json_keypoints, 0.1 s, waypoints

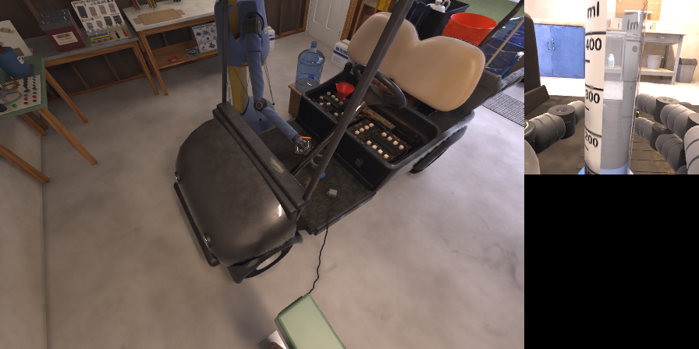R 761 -925 425, 66 -75 0, -75 -66 0, 52, tips 0 -39 177, 15 35 179, -15 36 179. Base. Camera 467 -2092 1822, -10 58 -81, 99 17 0
{"arm": {"points": [681.7, -834.9, 425.2, 788.0, -901.5, 425.1, 733.5, -949.1, 424.9], "thumb": [0.0, -39.4, 176.9], "index": [15.2, 35.3, 178.5], "middle": [-15.2, 35.5, 178.6]}, "base": [0.0, 0.0, 0.000]}

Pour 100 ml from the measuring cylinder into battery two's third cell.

{"arm": {"points": [681.8, -833.9, 425.5, 782.0, -905.7, 424.8, 739.7, -942.6, 424.7], "thumb": [0.0, -13.6, 168.1], "index": [15.2, 10.4, 171.0], "middle": [-15.2, 10.5, 171.1]}, "base": [0.5, 0.0, 0.000]}
